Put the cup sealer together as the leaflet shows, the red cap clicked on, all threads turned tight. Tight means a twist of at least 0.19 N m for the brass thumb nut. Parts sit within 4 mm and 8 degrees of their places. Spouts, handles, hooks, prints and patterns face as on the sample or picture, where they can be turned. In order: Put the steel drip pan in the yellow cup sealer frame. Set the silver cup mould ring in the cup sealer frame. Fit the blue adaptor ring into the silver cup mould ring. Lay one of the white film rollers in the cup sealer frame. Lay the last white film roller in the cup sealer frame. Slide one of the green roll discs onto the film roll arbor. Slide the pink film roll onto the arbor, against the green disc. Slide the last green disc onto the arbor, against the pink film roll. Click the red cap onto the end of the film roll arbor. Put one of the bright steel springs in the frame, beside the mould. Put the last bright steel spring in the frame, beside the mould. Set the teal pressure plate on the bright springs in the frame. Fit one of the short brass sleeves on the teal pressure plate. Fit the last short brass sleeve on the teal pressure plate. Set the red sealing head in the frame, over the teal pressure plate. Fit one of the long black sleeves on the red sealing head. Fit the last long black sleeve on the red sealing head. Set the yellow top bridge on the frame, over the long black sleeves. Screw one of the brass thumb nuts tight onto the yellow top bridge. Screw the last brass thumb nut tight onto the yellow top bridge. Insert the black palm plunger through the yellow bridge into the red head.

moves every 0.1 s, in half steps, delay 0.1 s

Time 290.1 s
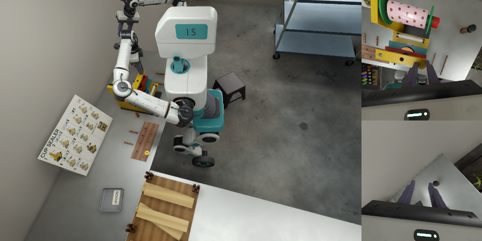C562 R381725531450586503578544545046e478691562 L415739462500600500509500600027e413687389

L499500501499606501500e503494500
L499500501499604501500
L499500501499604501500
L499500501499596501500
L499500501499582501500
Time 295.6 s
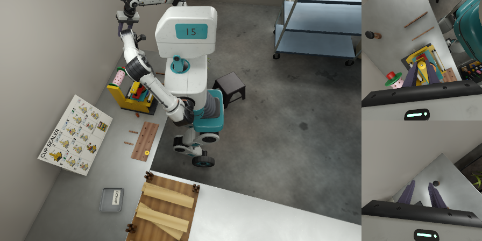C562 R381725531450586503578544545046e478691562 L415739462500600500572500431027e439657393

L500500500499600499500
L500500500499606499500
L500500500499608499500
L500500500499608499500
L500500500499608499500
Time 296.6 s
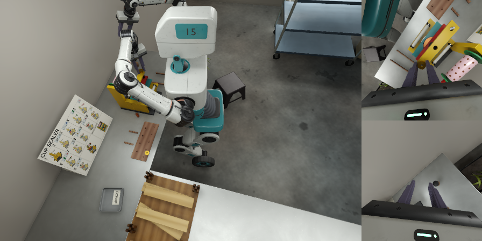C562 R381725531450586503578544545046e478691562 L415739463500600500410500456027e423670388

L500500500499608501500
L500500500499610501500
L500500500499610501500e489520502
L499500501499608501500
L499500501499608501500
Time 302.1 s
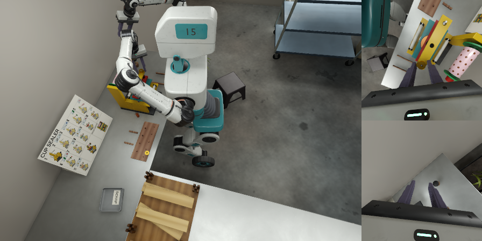C562 R381725531450586503578544545046e478691562 L415739462499600499416499445037e427666389

L500500500500392500500
L500500500500392500500e534474510
L500500500501392501500
L500500500501392501500
L500500500500392500500
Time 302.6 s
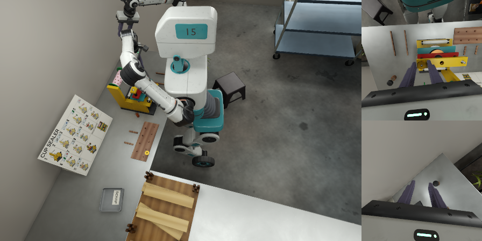C562 R381725531450586503578544545046e478691562 L415739462500600499504499400037e435659392

L500500500500392500500
L500500500501394501500e524486508
L500500500501404501500e506496500
L500500500500422500500
L500500500500452500500
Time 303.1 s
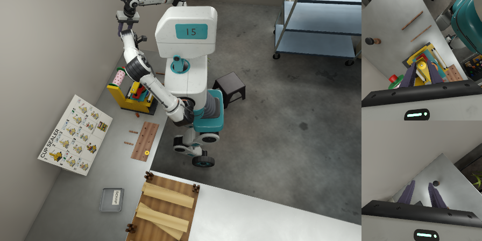C562 R381725531450586503578544545046e478691562 L415739462500600500578500438037e440657393

L500498500500482500500
hold
L500500500500500500463
hold
hold
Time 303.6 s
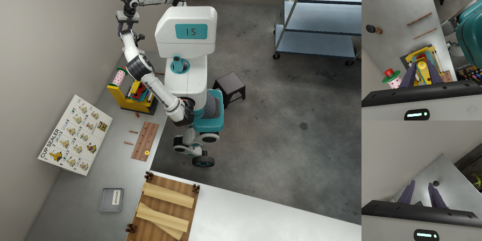C562 R381725531450586503578544545046e478691562 L415739462500600500587500450037e441656394

hold
hold
hold
L500500500500504500500
L500500500500526500500
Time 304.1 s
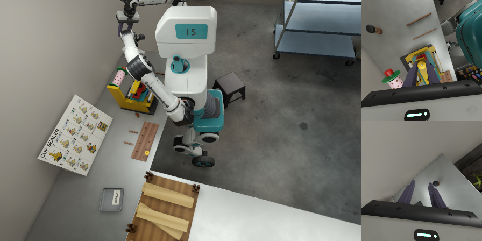C562 R381725531450586503578544545046e478691562 L415739462500600500586500449027e441656394

L500502500500554500500
L500502500499578499500
L500502500499598499500
L500502500499606499500
L500502500499608499500
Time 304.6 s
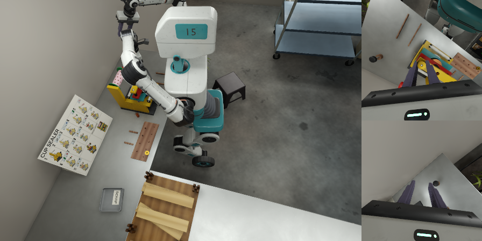C562 R381725531450586503578544545046e478691562 L415739462499600500536500407027e435659391

L500502500499608499500
L500502500499608499500
L500502500497608500500
L500502500497608500500
L500502500497608500500e480524502
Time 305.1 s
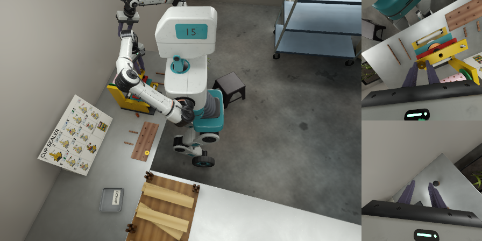C562 R381725531450586503578544545046e478691562 L415739463499600500439500421027e426667388

L500502500497608500500
L500500500497608500500
L500500500497608500500
L500500500499608501500
L500500500499610501500
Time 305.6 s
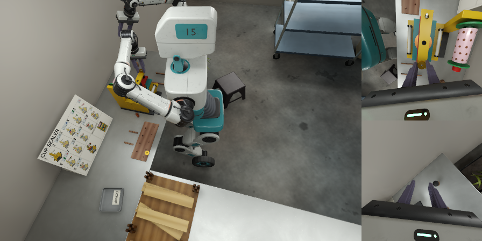C562 R381725531450586503578544545046e478691562 L415739463499600500402500522027e419676388

L500500500499610501500
L499500501500608500500e489520502
L499500501500608500500
L499500501500608500500
L499500501500608500500
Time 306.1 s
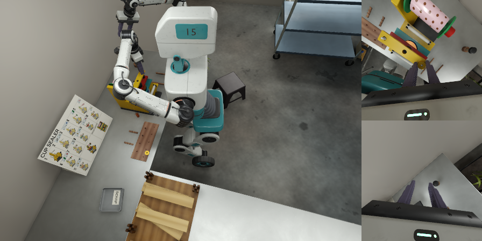C562 R381725531450586503578544545046e478691562 L415739462499600500460500592027e416682388

L499500501499608501500
L499500501499608501500
L499500501497608500500e498508504
L499500501497608500500e504494502
L499500501499608501500
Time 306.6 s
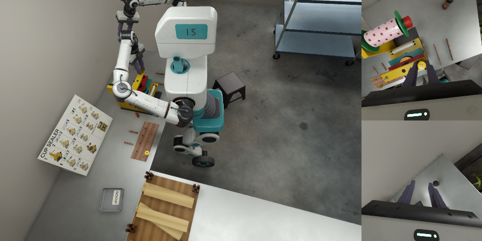C562 R381725530450586503578544545046e478691562 L415739462500600500558500582027e413687389

L499500501499596501500
L499500501499578501500
L499500501499548501500
L499500501499518501500
hold
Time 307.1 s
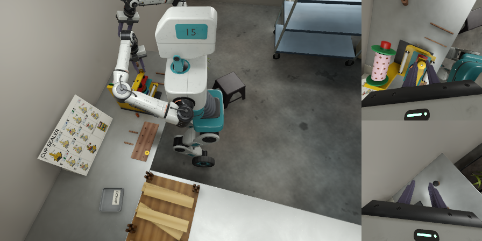C562 R381725531450586503578544545046e478691562 L415739462500600500597500526027e412690389

hold
L499500501499500501510
hold
hold
hold
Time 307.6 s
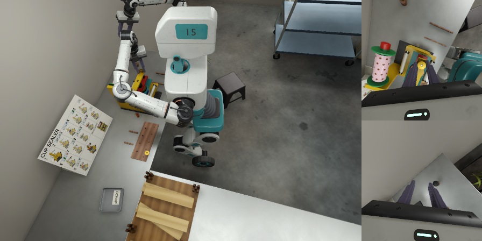C562 R381725531450586503578544545046e478691562 L415739462500600500597500525027e412690389

hold
hold
L501500499500488500500
L500502500500464500500e504486496
L500502500500440500500
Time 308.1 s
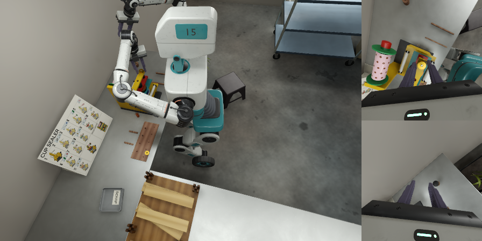C562 R381725531450586503578544545046e478691562 L415740462500600500593500537037e413689389

L501500501500418500500
L500500500500406500500
L500498500501402501500
L500500500501402501500
L500500500500402500500
